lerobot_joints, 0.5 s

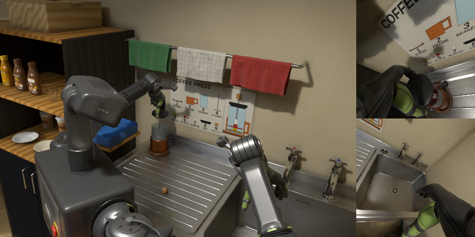R joints 88 59 -53 122 -105 102 -125, 438 -242 287, 0 0 -100, 100 0 0, 96, tips 15 -12 123, 21 106 124, 4 106 125, -13 107 122, -28 104 102. L joints 88 54 -60 56 48 -84 40, 604 555 230, 0 0 -100, -71 -70 0, 81, tips 15 0 124, 24 -96 125, 6 -95 125, -10 -43 56, -22 -42 51. Torso joints 460. Base. Camera -174 -671 832, 54 74 -40, 82 -57 4
{"right_j1.pos": 88.2, "right_j2.pos": 58.6, "right_j3.pos": -52.8, "right_j4.pos": 121.6, "right_j5.pos": -105.1, "right_j6.pos": 102.0, "right_j7.pos": -125.1, "right_grip.pos": 100, "right_thumb_x.pos": 15.0, "right_thumb_y.pos": -12.0, "right_thumb_z.pos": 123.1, "right_index_x.pos": 21.1, "right_index_y.pos": 105.6, "right_index_z.pos": 124.2, "right_middle_x.pos": 4.0, "right_middle_y.pos": 106.3, "right_middle_z.pos": 125.3, "right_ring_x.pos": -12.5, "right_ring_y.pos": 106.7, "right_ring_z.pos": 121.6, "right_little_x.pos": -28.1, "right_little_y.pos": 104.4, "right_little_z.pos": 102.2, "left_j1.pos": 87.6, "left_j2.pos": 53.6, "left_j3.pos": -60.2, "left_j4.pos": 55.7, "left_j5.pos": 47.9, "left_j6.pos": -83.6, "left_j7.pos": 39.5, "left_grip.pos": 84, "left_thumb_x.pos": 14.7, "left_thumb_y.pos": 0.0, "left_thumb_z.pos": 124.4, "left_index_x.pos": 23.6, "left_index_y.pos": -95.9, "left_index_z.pos": 125.5, "left_middle_x.pos": 5.8, "left_middle_y.pos": -95.4, "left_middle_z.pos": 125.2, "left_ring_x.pos": -9.9, "left_ring_y.pos": -42.6, "left_ring_z.pos": 56.0, "left_little_x.pos": -21.7, "left_little_y.pos": -41.8, "left_little_z.pos": 51.2, "t1.pos": 460.3, "forward.pos": 0.0, "left.pos": 0.0, "turn_left.pos": 0.0}

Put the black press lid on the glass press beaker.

{"right_j1.pos": 87.9, "right_j2.pos": 58.8, "right_j3.pos": -52.9, "right_j4.pos": 121.8, "right_j5.pos": -105.3, "right_j6.pos": 101.7, "right_j7.pos": -125.0, "right_grip.pos": 100, "right_thumb_x.pos": 14.9, "right_thumb_y.pos": -12.0, "right_thumb_z.pos": 123.1, "right_index_x.pos": 21.1, "right_index_y.pos": 105.6, "right_index_z.pos": 124.3, "right_middle_x.pos": 3.9, "right_middle_y.pos": 106.3, "right_middle_z.pos": 125.3, "right_ring_x.pos": -12.6, "right_ring_y.pos": 106.7, "right_ring_z.pos": 121.6, "right_little_x.pos": -28.2, "right_little_y.pos": 104.3, "right_little_z.pos": 102.2, "left_j1.pos": 87.1, "left_j2.pos": 54.3, "left_j3.pos": -61.6, "left_j4.pos": 56.7, "left_j5.pos": 48.7, "left_j6.pos": -82.5, "left_j7.pos": 40.6, "left_grip.pos": 69, "left_thumb_x.pos": 16.1, "left_thumb_y.pos": -20.9, "left_thumb_z.pos": 124.5, "left_index_x.pos": 22.6, "left_index_y.pos": -84.5, "left_index_z.pos": 126.6, "left_middle_x.pos": 6.0, "left_middle_y.pos": -86.0, "left_middle_z.pos": 124.5, "left_ring_x.pos": -10.0, "left_ring_y.pos": -42.8, "left_ring_z.pos": 55.8, "left_little_x.pos": -21.3, "left_little_y.pos": -41.8, "left_little_z.pos": 51.1, "t1.pos": 462.4, "forward.pos": 0.0, "left.pos": 0.0, "turn_left.pos": 0.0}
